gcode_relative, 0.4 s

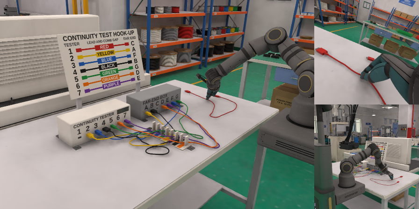R 569 -92 12, 44 -5 -90, -11 -99 1, 0, tips 13 35 104, 14 42 105, 5 38 53. Base. Camera -157 1147 525, 61 -70 -37, -74 -67 3

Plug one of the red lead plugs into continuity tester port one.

G91 G1 X-41.7 Y1.4 Z0.2 A0.4 B0.1 C3.6 S0.2
